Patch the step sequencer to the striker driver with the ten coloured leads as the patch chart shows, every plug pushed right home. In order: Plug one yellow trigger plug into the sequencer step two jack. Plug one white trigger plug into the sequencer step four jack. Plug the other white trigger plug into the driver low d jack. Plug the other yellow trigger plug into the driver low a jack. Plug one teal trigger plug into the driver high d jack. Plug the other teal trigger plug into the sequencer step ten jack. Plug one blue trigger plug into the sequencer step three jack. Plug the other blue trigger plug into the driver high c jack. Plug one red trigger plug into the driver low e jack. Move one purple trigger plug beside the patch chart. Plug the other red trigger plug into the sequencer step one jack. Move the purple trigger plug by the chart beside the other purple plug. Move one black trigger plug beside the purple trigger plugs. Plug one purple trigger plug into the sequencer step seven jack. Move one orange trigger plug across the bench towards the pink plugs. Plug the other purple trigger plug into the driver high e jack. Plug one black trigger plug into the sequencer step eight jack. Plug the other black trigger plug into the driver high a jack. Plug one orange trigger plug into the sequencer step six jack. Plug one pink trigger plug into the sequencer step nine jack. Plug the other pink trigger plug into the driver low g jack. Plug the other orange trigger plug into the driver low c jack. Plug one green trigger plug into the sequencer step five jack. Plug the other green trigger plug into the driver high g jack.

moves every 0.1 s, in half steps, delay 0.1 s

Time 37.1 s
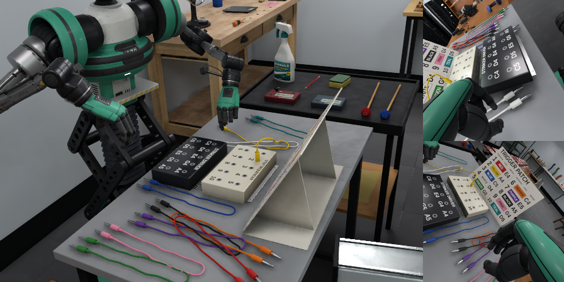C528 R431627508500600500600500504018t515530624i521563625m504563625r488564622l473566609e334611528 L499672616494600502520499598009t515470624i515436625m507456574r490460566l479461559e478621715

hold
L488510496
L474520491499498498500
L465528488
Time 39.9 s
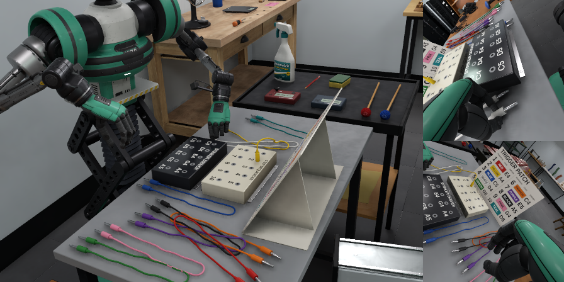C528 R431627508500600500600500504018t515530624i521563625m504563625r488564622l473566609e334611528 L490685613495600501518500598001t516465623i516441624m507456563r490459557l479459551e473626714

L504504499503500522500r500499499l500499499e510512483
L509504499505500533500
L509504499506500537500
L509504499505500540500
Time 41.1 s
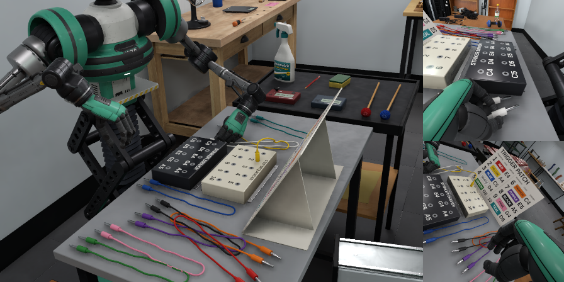C528 R431627508500600500600500504018t515530624i521563625m504563625r488564622l473566609e334611528 L492685613434574512517500598002t517465623i516441624m507455563r490458556l478458550e483635696

hold
hold
hold
hold
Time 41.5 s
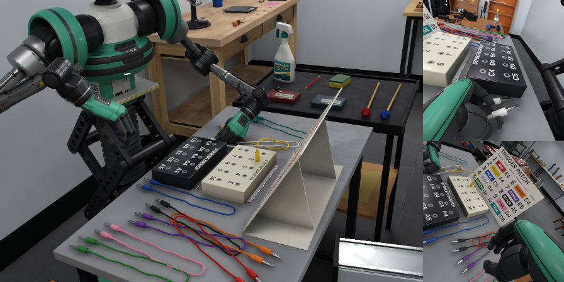C528 R431627508500600500600500504018t515530624i521563625m504563625r488564622l473566609e334611528 L492685613428568513517500598002t517465624i516441624m507455563r490458556l478458550e483636693

hold
L501496502t498489496r500499500
L501490502
L502474499i502511496
L505456497501500497500
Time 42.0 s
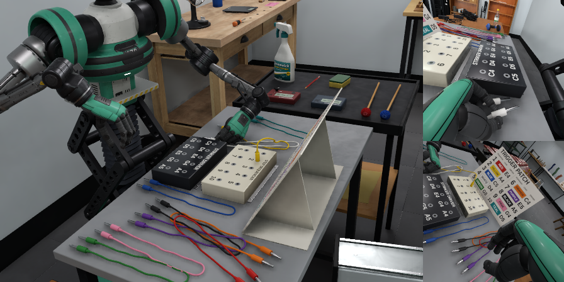C528 R431627508500600500600500504018t515530624i521563625m504563625r488564622l473566609e334611528 L492684613428568513517500598002t515465623i516441624m507455563r490457556l478458550e483636694

L514444488498500487500
L526440477496500476500
L536442471495500467500t502489497
L541444465495500465500
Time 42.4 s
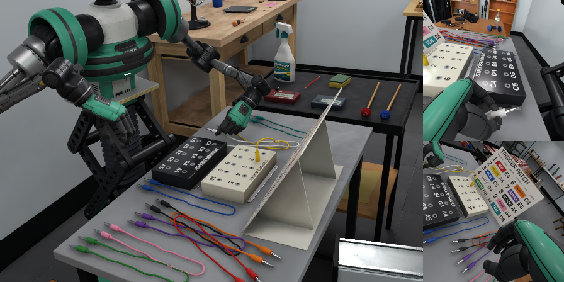C528 R431627508500600500600500504018t515530624i521563625m504563625r488564622l473566609e334611528 L495674610435575512517500598002t514465623i516441624m507455563r490457556l478458550e486633696

L543444463496500462500
L543444463495500460500
L541444465495500460500
L541446465493500461500
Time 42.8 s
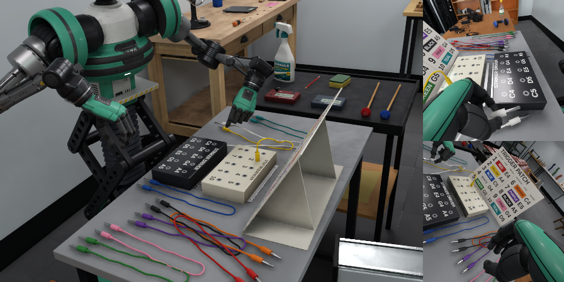C528 R431627508500600500600500504018t515530624i521563625m504563625r488564622l473566609e334611528 L506662602461591508517498598002t515465624i516441624m507455563r490457556l478458550e493629693

L541446465493500461500
L540448463495500460500
L532456454495500460500
L519466443495500460500
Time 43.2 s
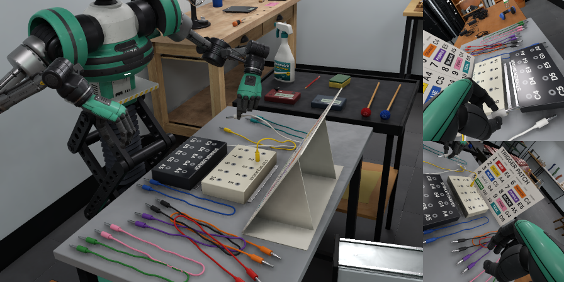C528 R431627508500600500600500504018t515530624i521563625m504563625r488564622l473566609e334611528 L516651594488599504517498599002t515465624i516441624m507455563r490457556l478458550e499626688

L503478430494500463500
L491488419493500461500
L485496411495500460500t503488496
L484496409495502460500
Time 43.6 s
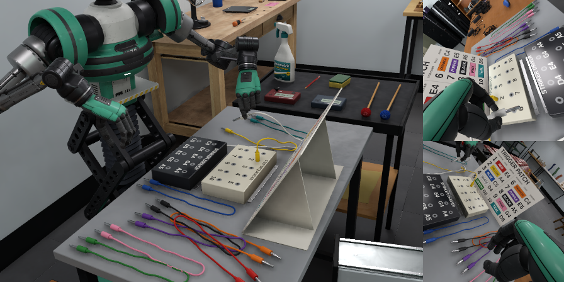C528 R431627508500600500600500504018t515530624i521563625m504563625r488564622l473566609e334611528 L517648579515599500517497599002t515465624i516441624m507455563r490457556l478458550e501628676

L485496411495502460500
L483498412493500461500
L483500412492500460500
L483500412493502458500
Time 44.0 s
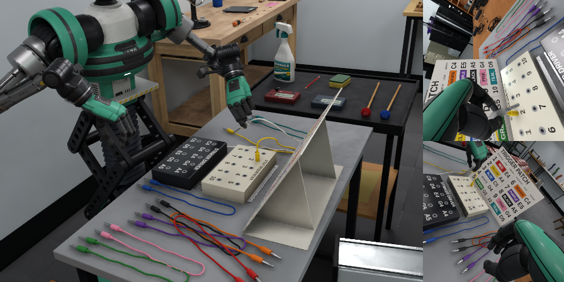C528 R431627508500600500600500504018t515530624i521563625m504563625r488564622l473566609e334611528 L515647562538592497516496599002t516465624i516441624m507455563r490457556l478458550e501630665

L483500412495502460500
L486504415495502460500
L490524432494502463500
L493542451495502467500
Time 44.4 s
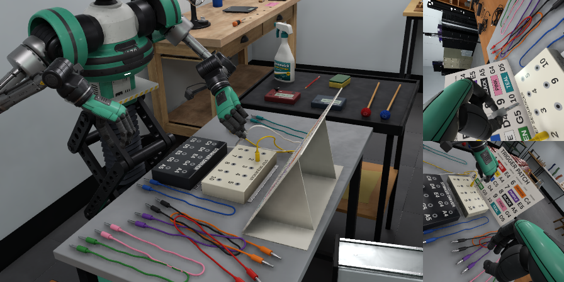C528 R431627508500600500600500504018t515530624i521563625m504563625r488564622l473566609e334611528 L513646544563577493516496599002t517465624i516441624m507455563r490457556l478458550e499631650

L495546472496502476500
L498540487498502482500
L499526496
Lt500488496
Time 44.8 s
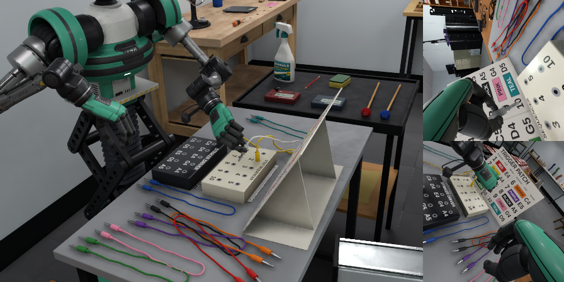C528 R431627508500600500600500504018t515530624i521563625m504563625r488564622l473566609e334611528 L513654537576564490516495599002t517465624i516441624m507455563r490457556l478458550e495634646

hold
hold
hold
hold
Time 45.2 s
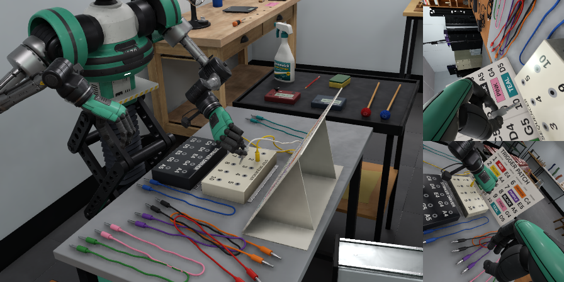C528 R431627508500600500600500504018t515530624i521563625m504563625r488564622l473566609e334611528 L513655536577563490517495598002t517465624i516441624m507455563r490457556l478458550e494634646

hold
hold
hold
hold
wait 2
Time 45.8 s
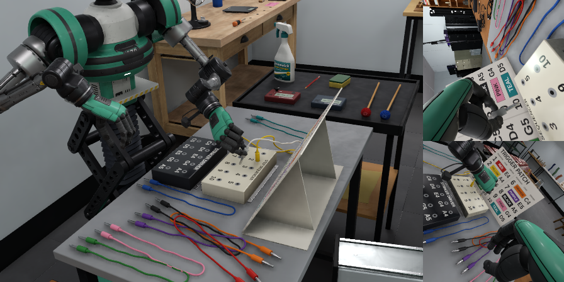C528 R431627508500600500600500504018t515530624i521563625m504563625r488564622l473566609e334611528 L513655536577564490517495598002t517465624i516441624m507455563r490457556l478458550e494634646

hold
hold
hold
Lt499489496
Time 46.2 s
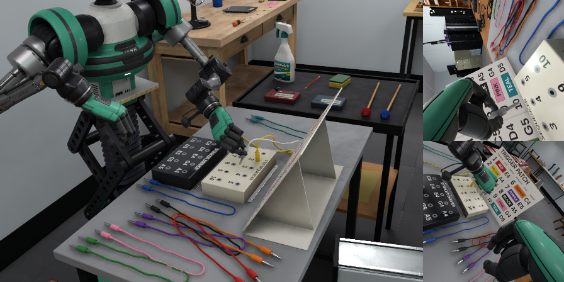C528 R431627508500600500600500504018t515530624i521563625m504563625r488564622l473566609e334611528 L513655536577564490517495598002t517465624i516441624m507455563r490457556l478458550e494634646

hold
hold
L500498500497500495500
L499500503493500486500
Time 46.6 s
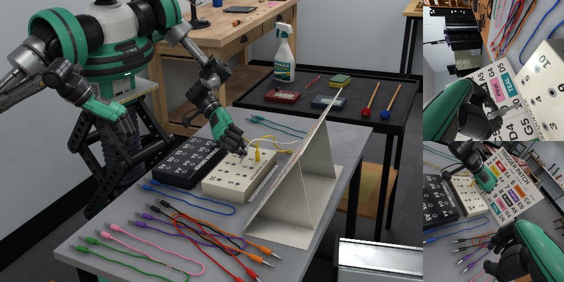C528 R431627508500600500600500504018t515530624i521563625m504563625r488564622l473566609e334611528 L513655536577563490517496599002t516465623i516441624m507455563r490457556l478458550e494634646

L499502503487500477500
L499502503485500471500
L502502503483498468500
L501504504482498466500
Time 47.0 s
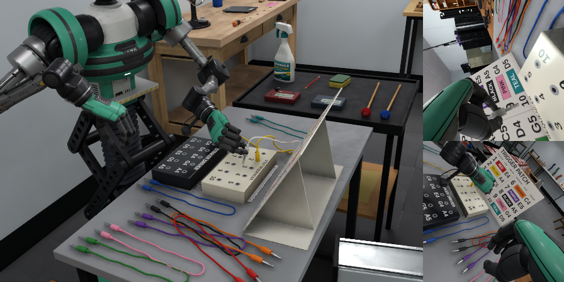C528 R431627508500600500600500504018t515530624i521563625m504563625r488564622l473566609e334611528 L513654537586549485516502599002t516465623i516441624m507455563r490457556l478458550e493636649

L499502503481498465500
L498502501482498466500
L500502500482496466500
L503502501480494468500
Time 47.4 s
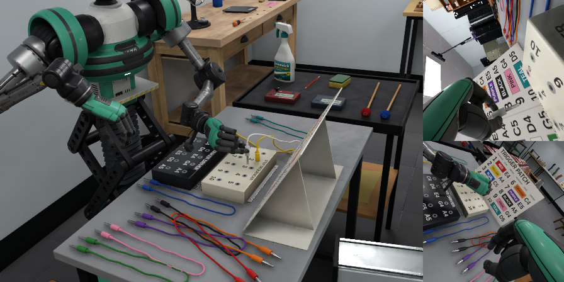C528 R431627508500600500600500504018t515530624i521563625m504563625r488564622l473566609e334611528 L514654537595525481516512598002t516465623i516441624m507455563r490457556l478458550e489639652

L501510502484496472500
L498524501489498481500
L500530500495498489500
L500532500
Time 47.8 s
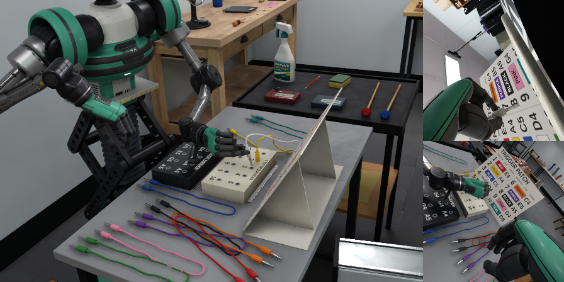C528 R431627508500600500600500504018t515530624i521563625m504563625r488564622l473566609e334611528 L514657537598507482516519597002t516465623i516441624m507455563r490457556l478458550e486641652

L500522500
hold
L500502500
hold
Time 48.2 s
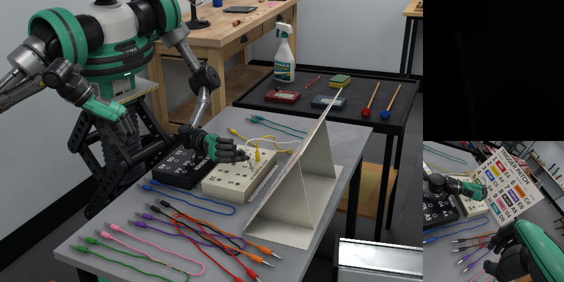C528 R431627508500600500600500504018t515530624i521563625m504563625r488564622l473566609e334611528 L514661537598506483516519597002t515465623i516441624m507455563r490457556l478458550e484642651

hold
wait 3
L500506500
L500514500
L500518500501500502500
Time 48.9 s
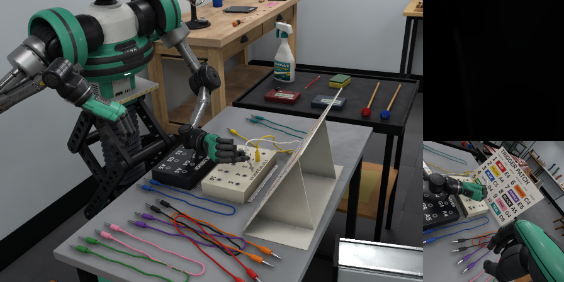C528 R431627508500600500600500504018t515530624i521563625m504563625r488564622l473566609e334611528 L514661537598506483516519597002t515465623i516441624m507455563r490457556l478458550e484642650

L500514500
L500510500
L498508501
hold
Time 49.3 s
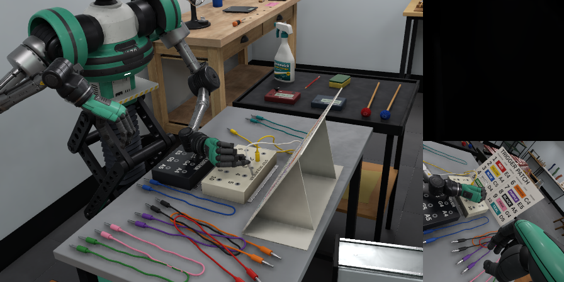C528 R431627508500600500600500504018t515530624i521563625m504563625r488564622l473566609e334611528 L514664537598507483516519597002t515465623i516441624m507455563r490457556l478458550e484642650

hold
Lt501489496
hold
hold
L498502501
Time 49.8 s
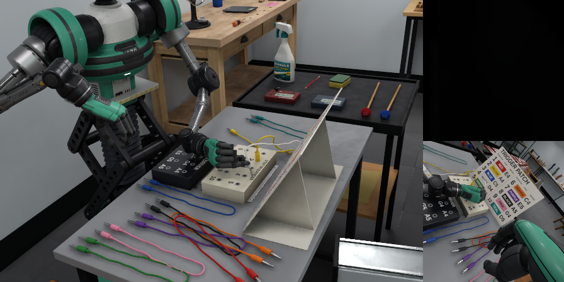C528 R431627508500600500600500504018t515530624i521563625m504563625r488564622l473566609e334611528 L514665537598507483516519597002t516465623i516441624m507455563r490457556l478458550e483643650

L496504501
L491504501
L487502502
L487506502
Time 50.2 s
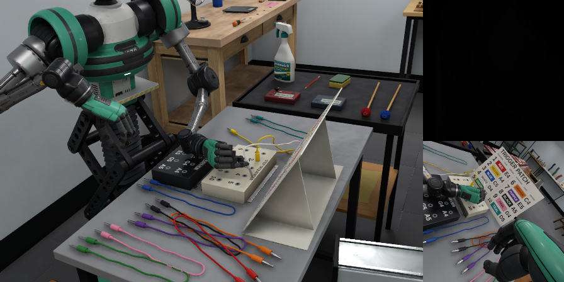C528 R431627508500600500600500504018t515530624i521563625m504563625r488564622l473566609e334611528 L513666537598507483516519597002t516465623i516441624m507455563r490457556l478458550e483643650

L493510500
L498512501
L501514502
L503512501t503489497
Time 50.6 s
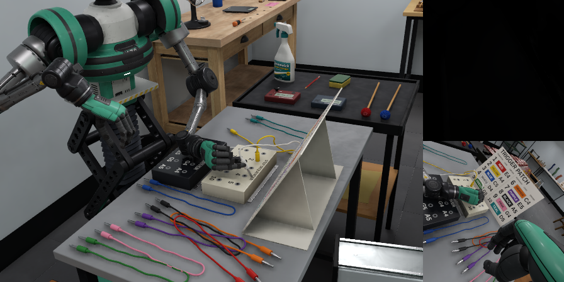C528 R431627508500600500600500504018t515530624i521563625m504563625r488564622l473566609e334611528 L511667537598506482516519597001t514465623i516441624m507455563r490457556l478458550e482643650

hold
hold
hold
Lt506489497
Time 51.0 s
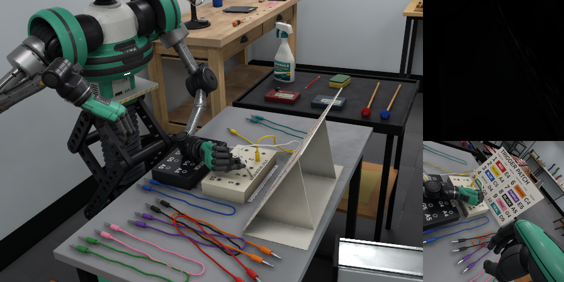C528 R431627508500600500600500504018t515530624i521563625m504563625r488564622l473566609e334611528 L511667537598506482516519597001t513465623i516441624m507455563r490457556l478458550e482643649

hold
hold
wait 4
L503502501t502494498i501505498
L502500499t499500500i500501500
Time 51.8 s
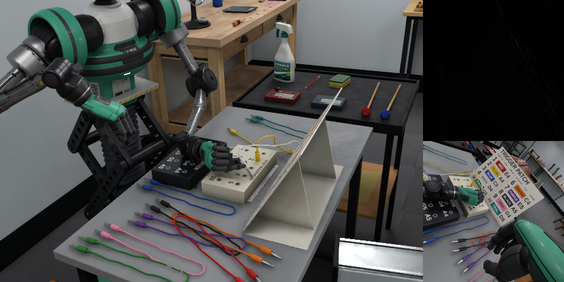C528 R431627508500600500600500504018t515530624i521563625m504563625r488564622l473566609e334611528 L511667537598506482516519597001t515465624i516441624m507455563r490457556l478458550e482643649

L502500499t500501500i500499500
L503498501501500502500
L503498501504502509500
L503496501511504519500t500502500m500500502r500501502l500501501
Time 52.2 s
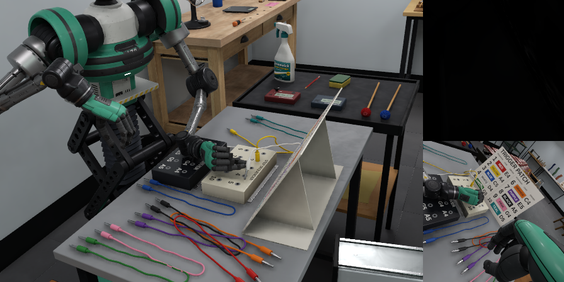C528 R431627508500600500600500504018t515530624i521563625m504563625r488564622l473566609e334611528 L511667537598509482516518597003t515466624i516440624m507455563r490457556l478458550e482643650

L503494501514504527500i499498501m500502504r500503503l500501503e515492514
L503494501515504533500t500503501m499501508r500502506l501502506
L504494499517504535500i499498501m499500505r500501504l500501504
L503494498517506535500i500499500m500500503r500500503
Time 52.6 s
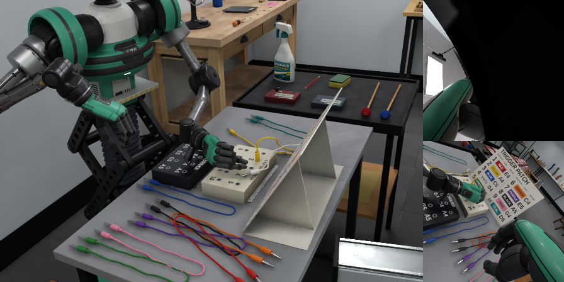C528 R431627508500600500600500504018t515530624i521563625m504563625r488564622l473566609e334610528 L512667537594529482515511598006t515468624i515438625m506457569r490460561l479460555e484642652

L504492499518504534500m500500502r500500502l500500502
L504494499518502534500m500500502r500500502
L503496498516502530500m500500502r500500502
L502496499513502525500m500500502r500500502l500500502
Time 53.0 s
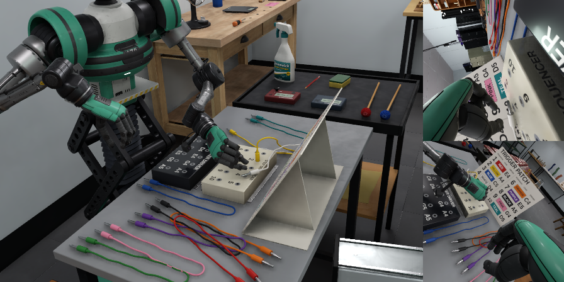C528 R431627508500600500600500504018t515530624i521563625m504563625r488564622l473566609e334611528 L512667537584552485516503599007t515469625i515437625m506456571r490460563l478460557e488640652

L502498499507500517500m500500502r500500502
Lm500500502r500500502
L500500500l501501501
hold
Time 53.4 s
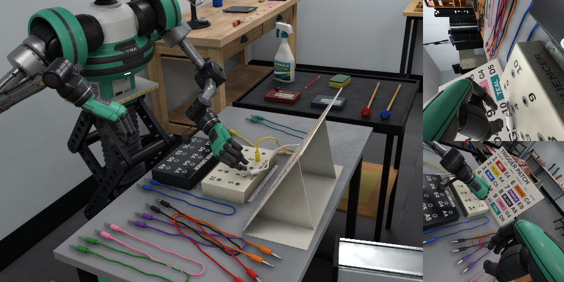C528 R431627508500600500600500504018t515530624i521563625m504563625r488564622l473566609e334611528 L512667537579561487516500599007t515469625i515437625m507457574r490460566l479461559e490638650

Lt500496500i500502500
Lt500494500i500504500
hold
Lt500495500i500504500
Lt500495500i500504500
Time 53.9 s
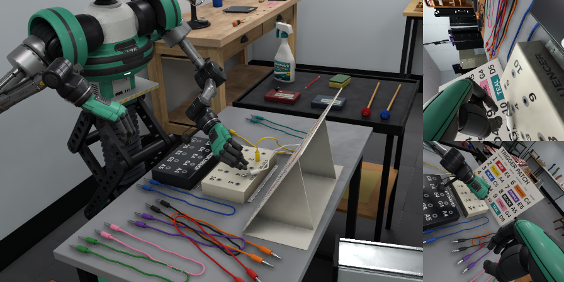C528 R431627508500600500600500504018t515530624i521563625m504563625r488564622l473566609e334611528 L512667537579561487516500599000t515464625i516441625m507457574r490460566l479461559e490638650

Lt500495500i500504500
Lt500495500i500505500
Li500505500
Lt500499500
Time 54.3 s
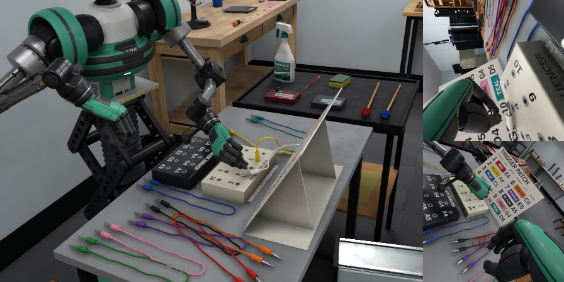C528 R431627508500600500600500504018t515530624i521563625m504563625r488564622l473566609e334611528 L512667537579561487516500599000t515459625i516445626m507456574r490460566l479461559e490638650

Lt501488496i502511496m500500499r500500499l500500499
Lt503475489i505523489m500500497r500500497l500500498
Lt502481493i503516493l501500497
Lt501492497i501507498m500500497r500500497l501499497
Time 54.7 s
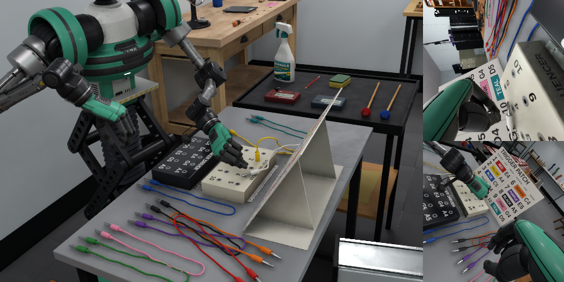C528 R431627508500600500600500504018t515530624i521563625m504563625r488564622l473566609e334610528 L512667537579561487516500599000t514457624i517448625m507456572r490460564l479461558e490638650

Lt501497498i501502499m500500497l501500498
Lt501501499i500499500m500500499l501500500
Lt501508500i500493500m500500503r500500502l500500502
Lt501512500i499490500m500500505r500500503l500500502
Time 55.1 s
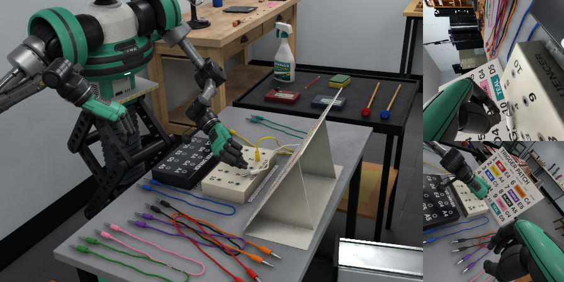C528 R431627508500600500600500504018t515530624i521563625m504563625r488564622l473566609e334611528 L512667537579561487516500599000t514459624i517446626m507456570r490460562l480461556e490638650

Lt500511500i499491500
Lr500500502l500500502
hold
hold
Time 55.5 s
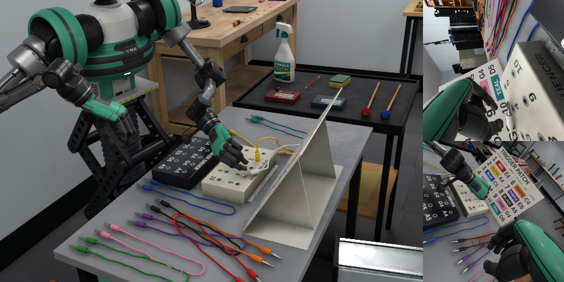C528 R431627508500600500600500504018t515530624i521563625m504563625r488564622l473566609e334611528 L512667537579561487516500599008t515470624i516437626m507456574r491460566l479461559e490638650

hold
Lt500499500
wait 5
L500498500
L497498499
L494500502
hold
hold
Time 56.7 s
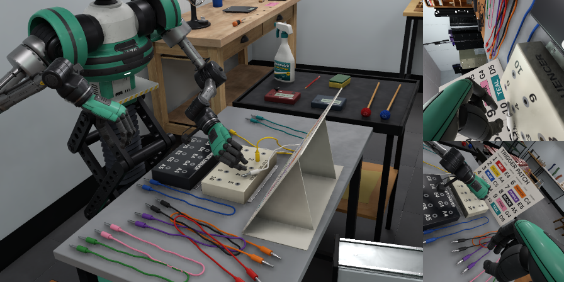C528 R431627508500600500600500504018t515530624i521563625m504563625r488564622l473566609e334611528 L512667537579561487516500599008t515469624i516437626m507456574r491460566l479461559e490638650

hold
Lt500496500i500505500
hold
Li500505500
Lt500497500i500505500
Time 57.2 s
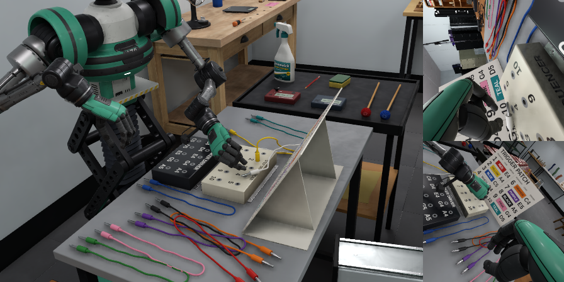C528 R431627508500600500600500504018t515530624i521563625m504563625r488564622l473566609e334611528 L511667537579561487516500599003t515467624i516440626m507456574r491460566l479461559e490638650

Lt500497500i501505500
Li501506500
Lt500497500i501505499
Lt500497500i500504499
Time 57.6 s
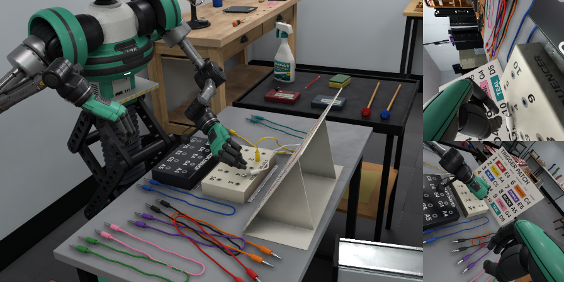C528 R431627508500600500600500504018t515530624i521563625m504563625r488564622l473566609e334611528 L511667537579561487516500599000t515463624i516445626m507456574r491460566l479461559e490638650

Lt500497500
Lt500496500i500501500
Lt500496500
Lt500498500
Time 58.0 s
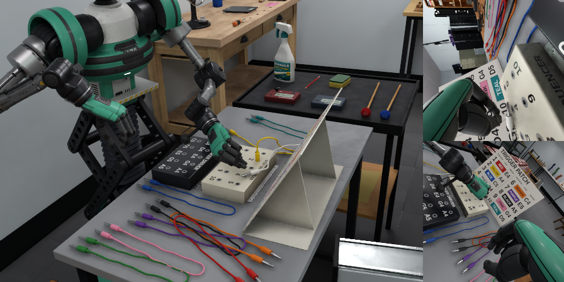C528 R431627508500600500600500504018t515530624i521563625m504563625r488564622l473566609e334611528 L511667537579561487516500599000t515461624i516448626m507456574r491460566l479461559e490638650

Lt501490497i502512496m500500499r500500499l500500499
L500490500501500502500t501492497i502510497
L500476500501500509500t500499498i500501499
L503456501504500519500t500507500i498489501m500500501r500500501l500500501
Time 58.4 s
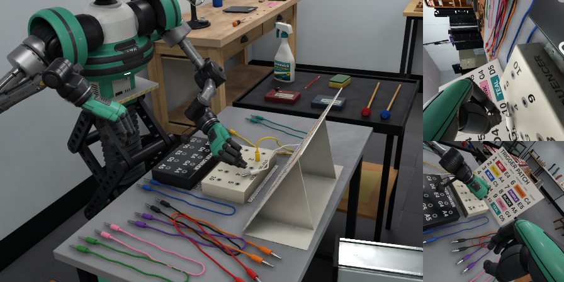C528 R431627508500600500600500504018t515530624i521563625m504563625r488564622l473566609e334611528 L511667537578561487516500599000t515460625i517450625m507456574r491460565l479461559e490638650

L506442501504500531500t500510500i498486501
L504442499506500537500t500507500i498487500
L504458499507500539500
L503472498505500540500i500497499e522478483
